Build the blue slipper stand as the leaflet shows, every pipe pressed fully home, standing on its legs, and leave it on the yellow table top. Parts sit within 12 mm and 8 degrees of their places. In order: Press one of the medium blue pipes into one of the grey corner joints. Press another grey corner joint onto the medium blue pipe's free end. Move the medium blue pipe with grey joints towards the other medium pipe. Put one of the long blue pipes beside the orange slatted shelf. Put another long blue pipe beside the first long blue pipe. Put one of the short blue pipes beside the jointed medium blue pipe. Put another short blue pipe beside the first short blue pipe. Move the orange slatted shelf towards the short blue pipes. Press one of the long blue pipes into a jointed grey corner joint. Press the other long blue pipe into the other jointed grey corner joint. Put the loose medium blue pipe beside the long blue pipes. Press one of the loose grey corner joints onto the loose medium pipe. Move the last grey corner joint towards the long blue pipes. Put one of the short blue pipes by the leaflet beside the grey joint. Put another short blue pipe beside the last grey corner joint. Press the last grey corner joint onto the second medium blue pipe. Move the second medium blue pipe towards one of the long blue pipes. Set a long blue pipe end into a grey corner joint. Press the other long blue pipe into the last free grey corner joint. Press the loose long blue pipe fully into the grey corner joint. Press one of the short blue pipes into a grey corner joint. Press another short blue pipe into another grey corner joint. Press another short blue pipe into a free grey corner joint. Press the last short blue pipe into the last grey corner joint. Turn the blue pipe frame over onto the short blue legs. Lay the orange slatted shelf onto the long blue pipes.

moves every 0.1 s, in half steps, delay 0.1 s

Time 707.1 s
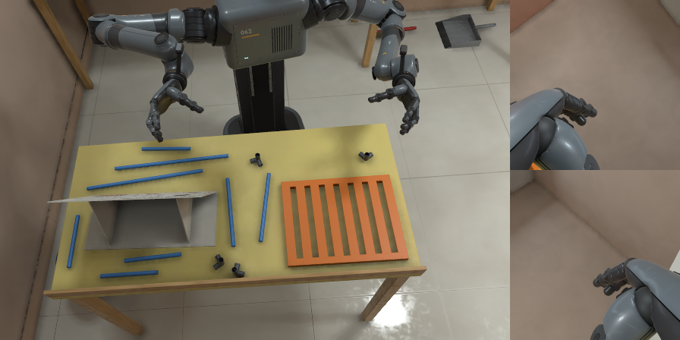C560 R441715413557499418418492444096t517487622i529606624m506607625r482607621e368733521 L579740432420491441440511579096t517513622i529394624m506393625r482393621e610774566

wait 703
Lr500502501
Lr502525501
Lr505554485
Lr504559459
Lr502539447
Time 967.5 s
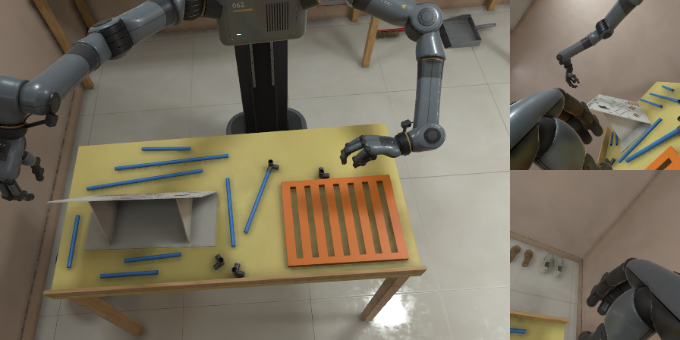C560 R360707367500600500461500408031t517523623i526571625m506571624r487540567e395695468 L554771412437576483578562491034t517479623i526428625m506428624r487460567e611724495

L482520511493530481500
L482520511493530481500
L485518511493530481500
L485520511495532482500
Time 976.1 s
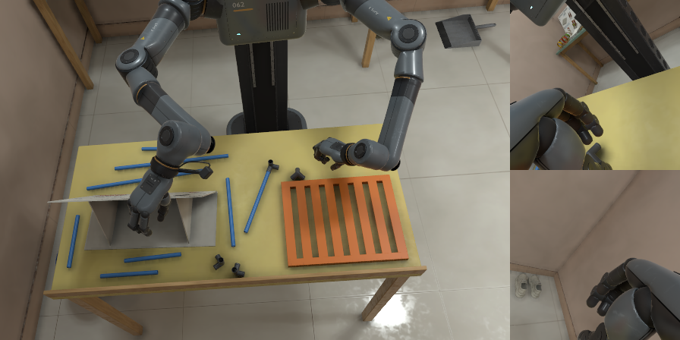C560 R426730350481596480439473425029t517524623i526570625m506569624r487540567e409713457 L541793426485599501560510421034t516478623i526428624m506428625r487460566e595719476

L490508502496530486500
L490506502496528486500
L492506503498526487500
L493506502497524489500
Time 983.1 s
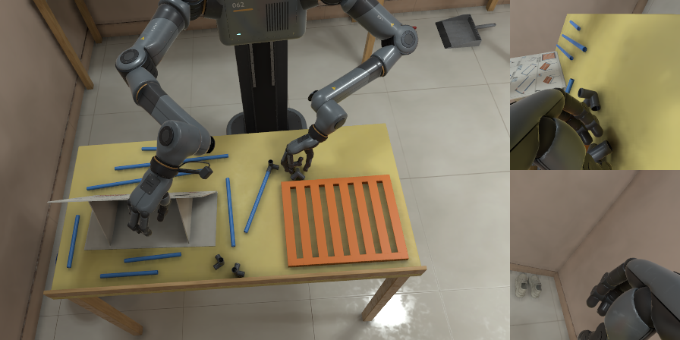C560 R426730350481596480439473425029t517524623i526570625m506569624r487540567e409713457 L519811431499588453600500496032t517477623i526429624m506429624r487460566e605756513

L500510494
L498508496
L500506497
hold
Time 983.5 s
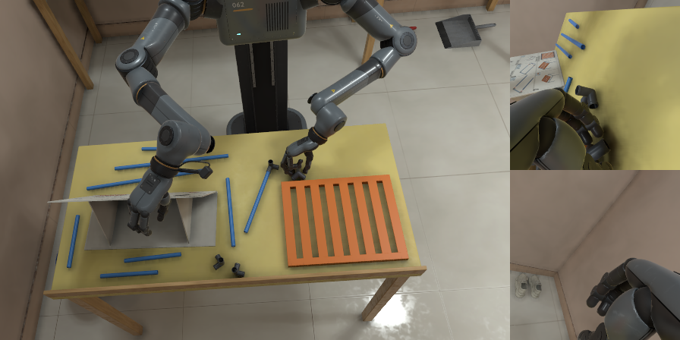C560 R426729351481596480439473425029t517524623i526570625m506569624r487540567e409713457 L518812430498588453600500496031t517477623i526431624m506429624r487460566e604756513

L503506500500500500500i500498501
hold
hold
L503502500
L503500500t500496500i500501500m500502500
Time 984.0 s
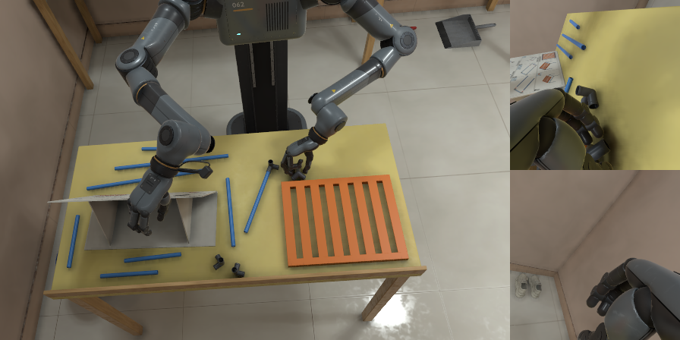C560 R426730351481596480439473425029t517524623i526570625m506569624r487540567e409713457 L519812430498588453600500496031t517477623i526430625m506429624r487460566e605756513

Lt501491499i500504499m500504499r500500498
L500500500t501486497i499507498m500507498r500500497
Lt501486497i499508499m500507498r500500497
Li500506499m500506498r500500497
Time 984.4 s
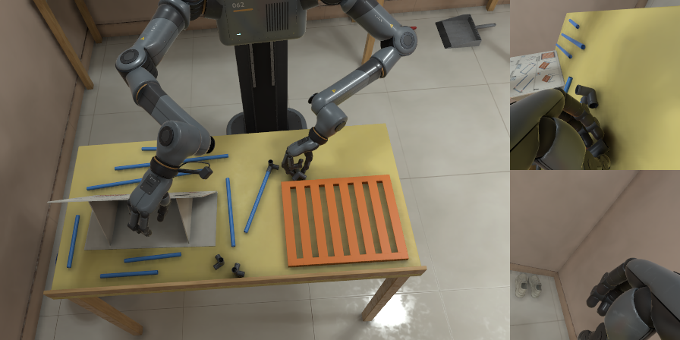C560 R426730350481596480439473425029t517524623i526570625m506569624r487540567e409713457 L519812430498588453600500496015t518467622i525435624m506435623r487460564e605756513

Lt500495499m500504499r500500497
Lt500494499i500506499m500505500r500500497
Lt501493498m500505499r500500497
Lt501491498i500506499
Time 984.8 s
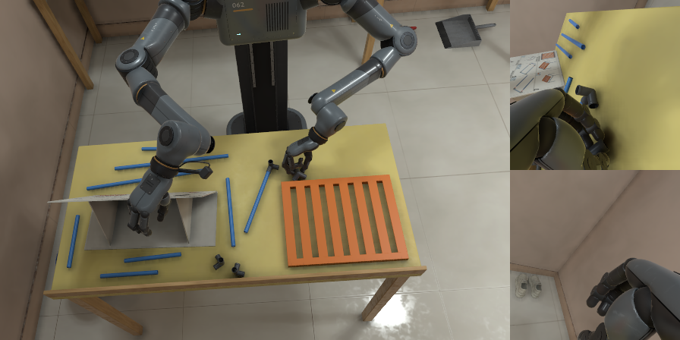C560 R426730350481596480439473425029t517524623i526570625m506569624r487540567e409713457 L519812430498588453600500496014t517467622i525437624m506436624r487460560e605756513

Lt501490497i499507498m500505498r500499497
Lt501489497
Lm500506498
L501496501r500499499
L504494504t501488496
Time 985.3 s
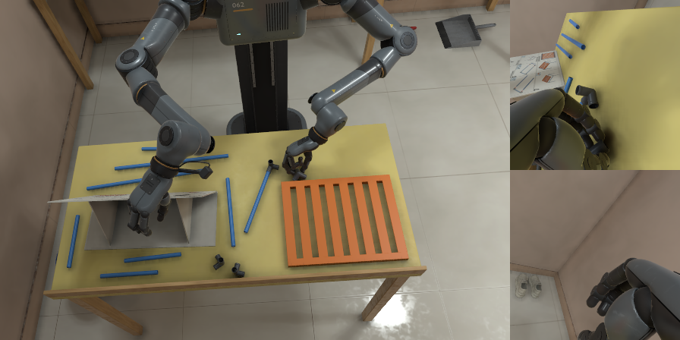C560 R426730350481596480439473425029t517524623i526570625m506569624r487540567e409713457 L519812430498588453600500496013t517467622i525437624m506436624r487459557e605756513

L512492511501492501500
L522494517501484501500
L531496528503474500500
L537498533503468500500
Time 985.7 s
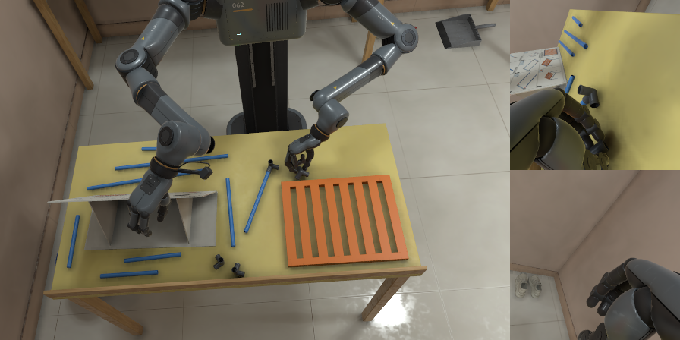C560 R426730350481596480439473425029t517524623i526570625m506569624r487540567e409713457 L522811433502589454600500504013t517466622i525437624m506437624r487458557e607756520

L539498535504464501500
L539500535504464501500
L537500533503464500500t502489497i499508498r500499500
L539500532501464501500e483522576
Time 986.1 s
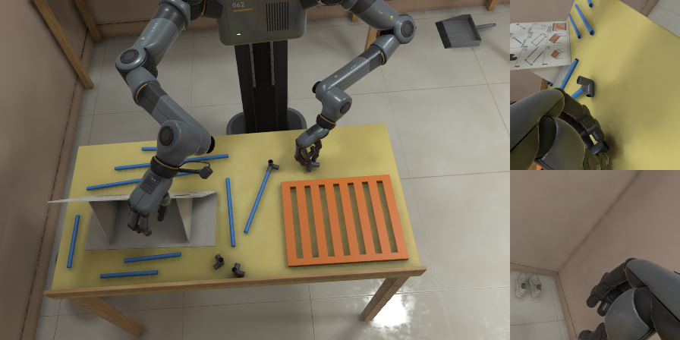C560 R426730350481596480439473425029t517524623i526570625m506569624r487540567e409713457 L531810441512590458595501530012t517466622i525437624m506437623r487458557e606759535

L540500533504462501500e479520575
L539500535504464501500
L539500535503464500500
L539500532504464501500
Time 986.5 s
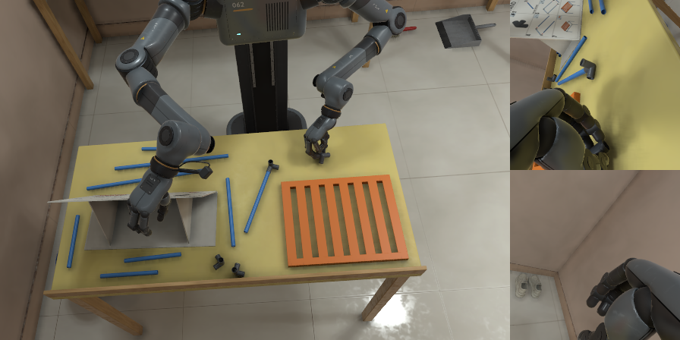C560 R426730350481596480439473425029t517524623i526570625m506569624r487540567e409713457 L540810448521591465584501555012t517466622i525437624m506438623r486457557e602762550

L534500525507470504500
L529498515512478508500t503488497i499509498m500505499
L520496505519488514500t502490497i499507498m500504499
L514496496524496521500t502492498m500503500
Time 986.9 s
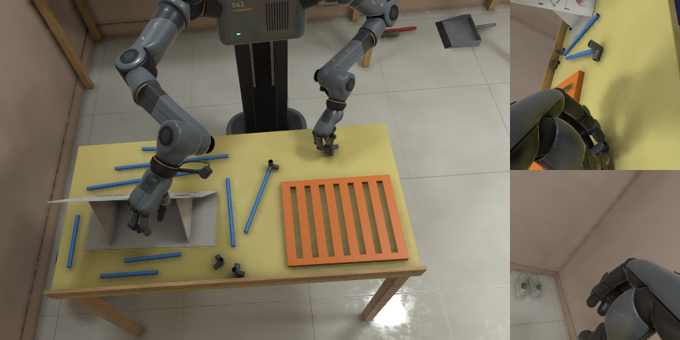C560 R426730351481596480439473425029t517524623i526570625m506569624r487540567e409713457 L547810453523594476571501571012t517466623i525437625m506438624r486457557e601761555

L511496491524498524500t500492498m500505499
L509492490524498524500t499497499i500502500m500503499
L508492491524500524500t499496499i500502500m500504499
L509494492524500524500t500495498i500503499m500503499
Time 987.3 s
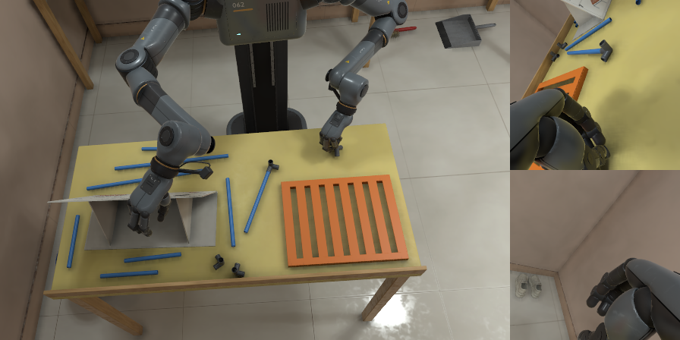C560 R426730350481596480439473425029t517524623i526570625m506569624r487540567e409713457 L549809452506600494570500572000t518457620i524444623m506443622r486457557e607756548

L511494491526500525500t500496499i500503499
L511496488526500525500t501496499i500504499m500502500
L509500490524500527500t499508504i500497502m500497503r500503510
L508500491523500526500t499505504i500500502m500500503
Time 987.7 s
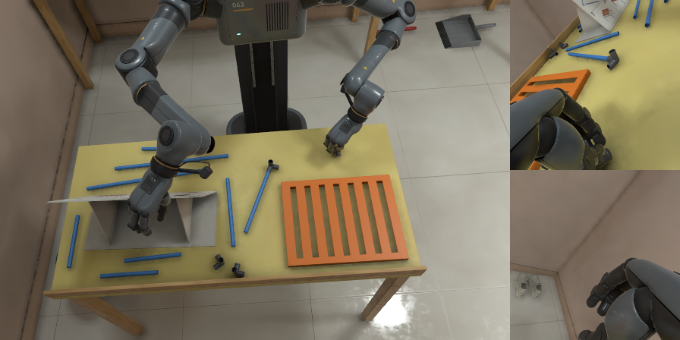C560 R426730350481596480439473425029t517524623i526570625m506569624r487540567e409713457 L550808451487598513570500571000t518456620i524444623m506446622r486457557e610754541

L509500492524500524500t499503503i500502501m500502502
L509502490526500525500t500497500i500505500m500505500
L508502491521500521500t500496499i500503499m500502499
Lt500492497i500503498m500503498r500500498
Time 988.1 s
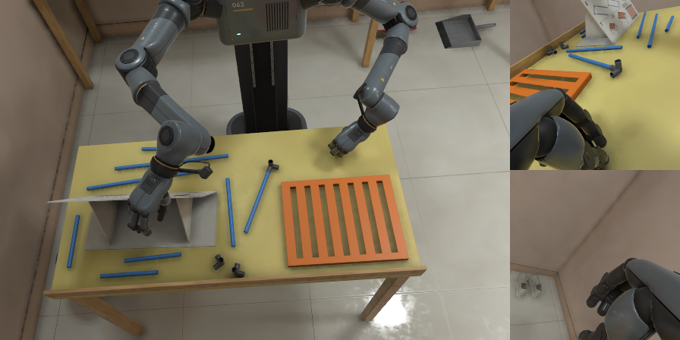C560 R426730350481596480439473425029t517524623i526570625m506569624r487540567e409713457 L551808449469590530570500571000t517460624i524446625m506447625r487460566e609755535

Li500502499
Li500503500r500500497
L500500500500500500500i500502500
L500500500t500502500i500496500m500497500r500500499
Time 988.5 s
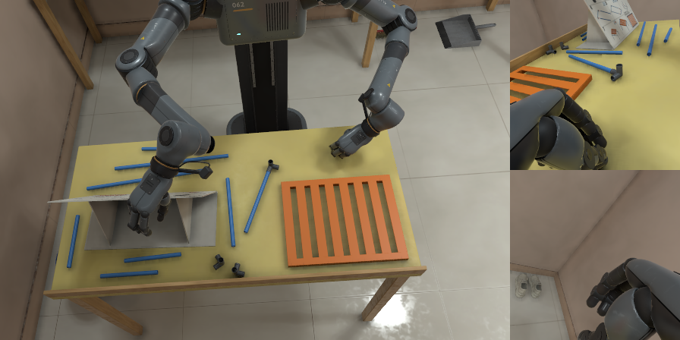C560 R426730351481596480439473425029t517524623i526570625m506569624r487540567e409713457 L551808449468589532570500571000t517458623i524447625m506446624r487460564e609755535

Lt500513500i501486501m500488500r500500502
Lt500519501i501485501m500485501r500500503
Li501487500m500487501r500500503
Lm500493500
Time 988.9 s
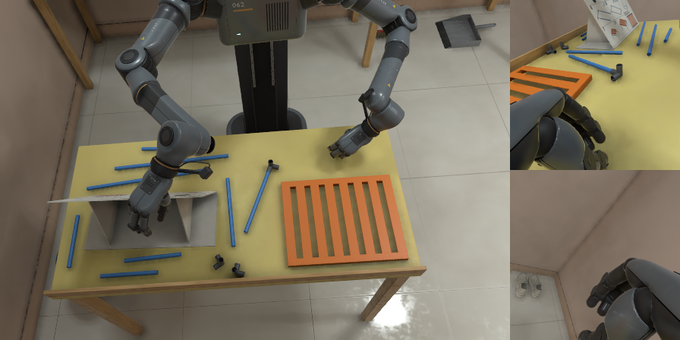C560 R426730350481596480439473425029t517524623i526570625m506569624r487540567e409713457 L552808449467589532570500571021t517472624i525434625m506434625r487460566e609755535

Lt500503500
hold
hold
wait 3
L500490503
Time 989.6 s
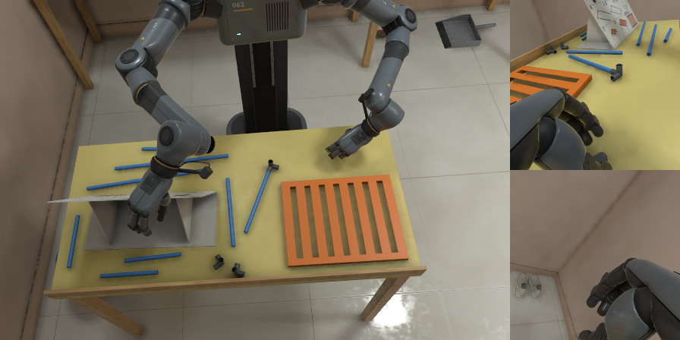C560 R426730350481596480439473425029t517524623i526570625m506569624r487540567e409713457 L551808449467589532570500571031t517477624i526429625m506430624r487460567e609755535

L499480504
L499468507
L499460507
L500456508
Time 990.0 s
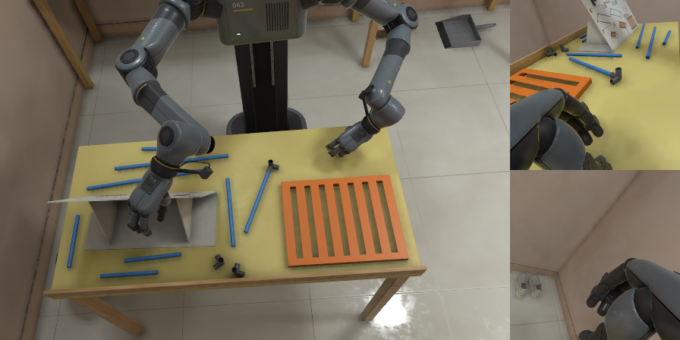C560 R426730350481596480439473425029t517524623i526570625m506569624r487540567e409713457 L551803450467589532570500571031t517477624i526429625m506430624r487460567e611753536

L499456510
L498464509
L500474506
L500488503
